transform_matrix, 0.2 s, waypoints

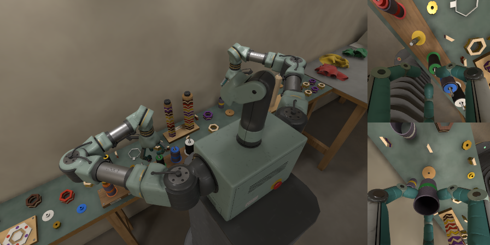R 521 -402 183, 0 0 -100, -49 87 0, 37, tips 0 -30 132, 21 12 131, -22 12 132. L 389 187 148, 0 0 -100, 100 -10 0, 31, tips 0 22 133, 21 -12 133, -21 -12 133. Base. Camera -229 330 924, 64 -33 -69, -52 -85 -7
right matrix: -0.871 -0.492 0.002 0.521 -0.492 0.871 -0.001 -0.402 -0.002 -0.002 -1.000 0.183; gripper: 0.037; thumb: 0.000 -0.030 0.132; index: 0.021 0.012 0.131; middle: -0.022 0.012 0.132
left matrix: 0.099 0.995 0.002 0.389 0.995 -0.099 0.000 0.187 0.000 0.002 -1.000 0.148; gripper: 0.031; thumb: 0.000 0.022 0.133; index: 0.021 -0.012 0.133; middle: -0.021 -0.012 0.133
base: 0.000 0.000 0.000

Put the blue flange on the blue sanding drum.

right matrix: -0.870 -0.492 -0.003 0.495 -0.492 0.870 0.003 -0.337 0.001 0.004 -1.000 0.192; gripper: 0.022; thumb: 0.000 -0.024 0.129; index: 0.016 0.008 0.128; middle: -0.016 0.006 0.128
left matrix: 0.296 0.955 0.001 0.381 0.955 -0.296 0.000 0.245 0.000 0.001 -1.000 0.180; gripper: 0.028; thumb: 0.000 0.023 0.132; index: 0.018 -0.010 0.131; middle: -0.018 -0.010 0.131
